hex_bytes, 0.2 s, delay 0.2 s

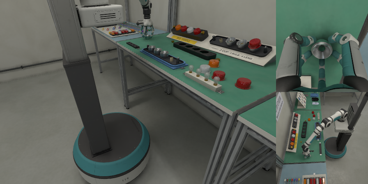R 73 334 1525, 0 100 0, 46 0 89, 59, tips 0 -38 146, 37 -12 147, 22 30 147, -23 31 147, -36 -12 147. Base. Camera 1167, -3 53 85, 100 6 0

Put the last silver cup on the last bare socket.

7F57FB7AD800800800C4C8008357E67AA8167D87CE7B07D483D7B87D48528187D9800800800
